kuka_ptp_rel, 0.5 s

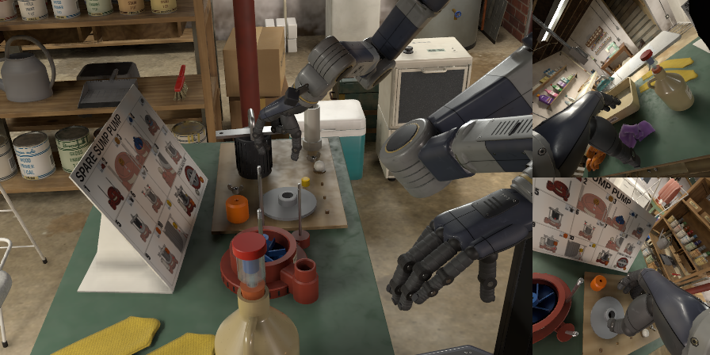R joints 41 38 -82 107 1 -108 84, 456 -177 189, 0 1 -100, 73 -68 -1, 58, tips 15 10 124, 24 83 125, 6 83 125, -10 40 66, -21 39 60. L joints -3 51 79 120 0 -114 -81, 389 428 311, 26 8 -96, -96 2 -26, 96, tips 15 12 123, 21 -106 124, 4 -106 125, -13 -107 122, -28 -104 102. Torso joints 730. Base. Camera 670 916 789, -14 -85 -51, -98 19 -5

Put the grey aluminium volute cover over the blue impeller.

R: PTP_REL {A1 22.21, A2 -8.53, A3 -18.29, A4 -7.05, A5 -9.21, A6 13.19, A7 6.22}
R: GRIP(57.7)
L: PTP_REL {A1 -0.10, A2 -0.05, A3 0.04, A4 -0.12, A5 0.00, A6 0.19, A7 0.03}
